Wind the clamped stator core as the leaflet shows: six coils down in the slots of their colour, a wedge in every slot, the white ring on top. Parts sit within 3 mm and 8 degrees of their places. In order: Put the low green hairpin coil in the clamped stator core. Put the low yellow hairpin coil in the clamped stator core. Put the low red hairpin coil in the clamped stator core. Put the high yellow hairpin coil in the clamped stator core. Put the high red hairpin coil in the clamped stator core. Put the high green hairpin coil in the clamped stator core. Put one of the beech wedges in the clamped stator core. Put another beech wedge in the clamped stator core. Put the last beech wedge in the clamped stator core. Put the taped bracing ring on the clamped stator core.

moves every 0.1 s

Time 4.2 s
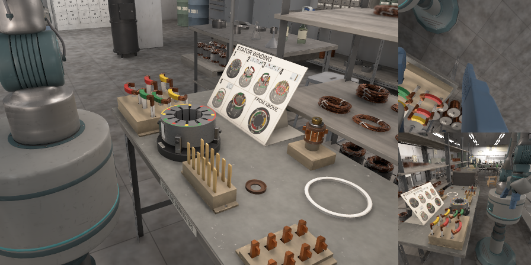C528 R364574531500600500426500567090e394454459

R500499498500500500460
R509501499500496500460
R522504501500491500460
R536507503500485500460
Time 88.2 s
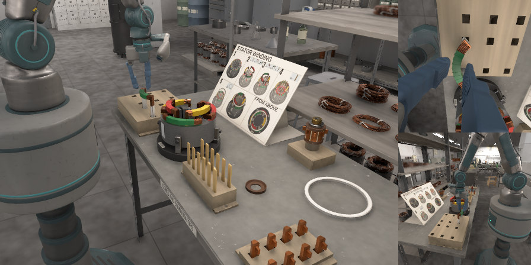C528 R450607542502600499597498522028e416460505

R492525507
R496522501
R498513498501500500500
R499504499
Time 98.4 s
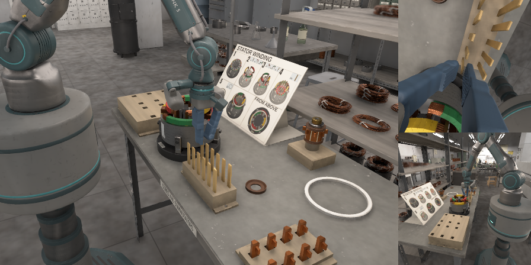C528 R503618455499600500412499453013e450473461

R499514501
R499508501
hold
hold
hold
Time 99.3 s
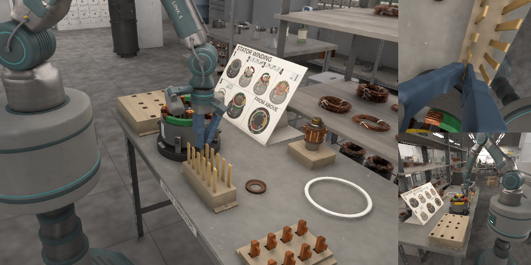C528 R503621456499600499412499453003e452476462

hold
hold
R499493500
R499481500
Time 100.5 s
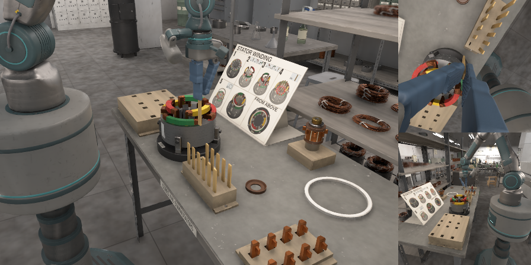C528 R501584467500600499424499435003e428458469

R489473542500476500500
R489478545501475500500
R489482547501473501500
R489486548501472501500
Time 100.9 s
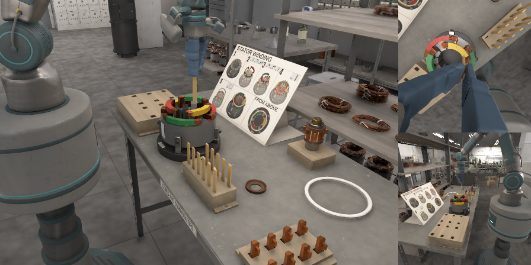C528 R497574486500600499454499411003e420455475

R488495548501473500500
R489505545501475500500
R490518537501479500500
R493531527501485500500
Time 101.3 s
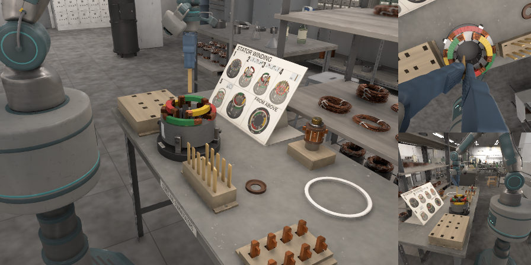C528 R493576505500600498489498401003e420455482

R495535516501491500500
R497532507501496500500
R498522501
hold
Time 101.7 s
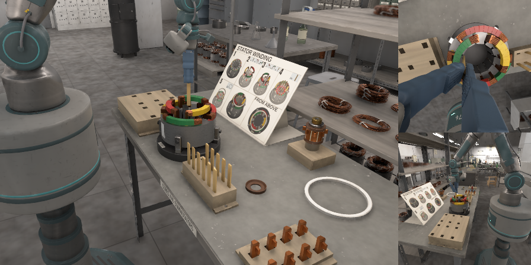C528 R492590510499600499498499400003e428460486

R498501500
hold
hold
hold
hold
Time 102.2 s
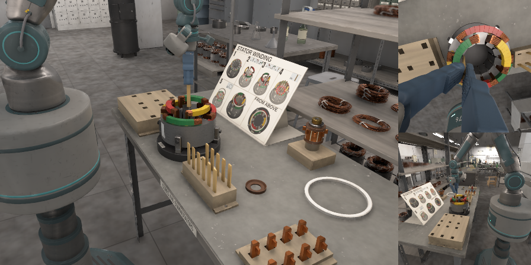C528 R492591510500600499497499400003e428460487

R499499500
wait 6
R500500503499500500500
R500502505
R499503504499500500500
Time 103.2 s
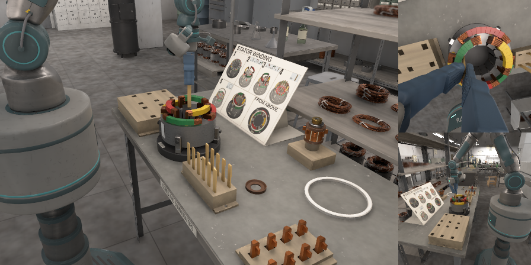C528 R493592511499600498497498400003e429460488

R499503502
R499504500
R499505500
hold
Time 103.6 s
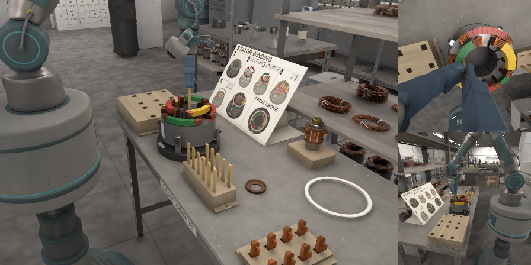C528 R493594512499600498497498400003e430461488

hold
hold
hold
R498512500
R498525500
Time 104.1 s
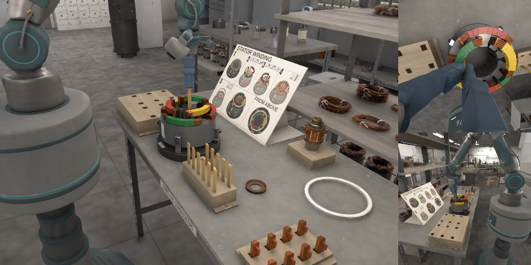C528 R493596512499600498497498400003e432462489

R499526500
R499518500
R498509500
hold
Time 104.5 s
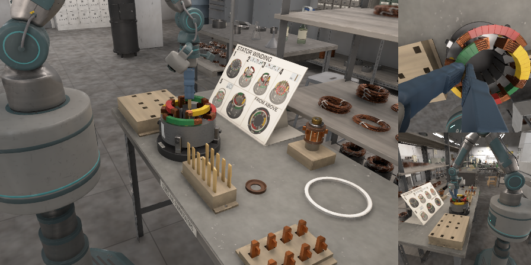C528 R493605512499600498497498400003e437466491

hold
hold
R499498498500500500514
R499497497500500500507
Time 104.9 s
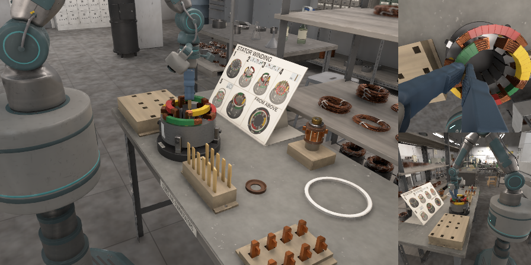C528 R493605511499600498497498400006e437466491

R498491497
R498485496500501500500
R499482487500507500500
R500482474500513499500
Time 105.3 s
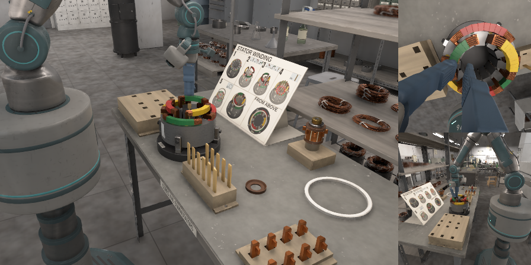C528 R493599507499600498490498400013e434463488

R500485461500520500500
R499488452501524500500
R500491448500526500500
R500493447500526500500
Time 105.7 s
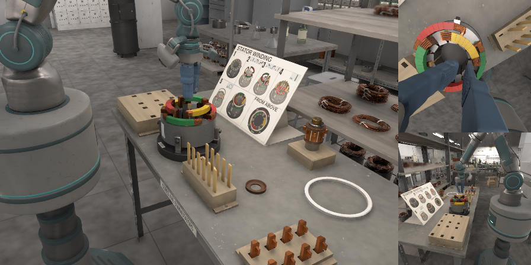C528 R493594486499600500456499410013e430460478

R500497448499526500500
R500500448499526500500
R500506449499526499500
R500513450499525499500
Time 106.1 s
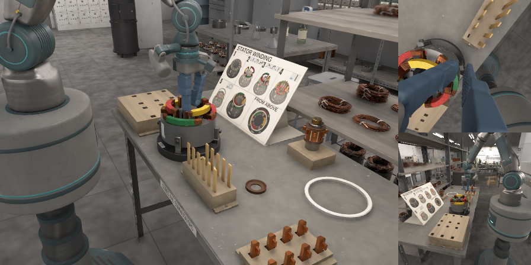C528 R493596463500600501425500434013e430459468

R499525457499521500500
R500535467499517500500
R500541480499511500500
R500541490499505499500
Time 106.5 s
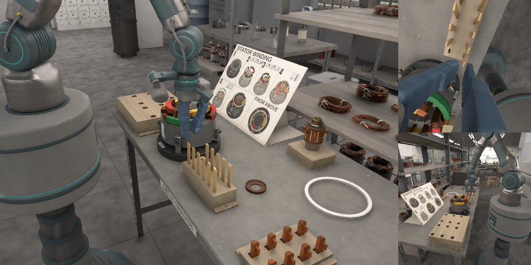C528 R493612451499600501412500452013e440466460

R500534497
R499525501
R499513501
hold
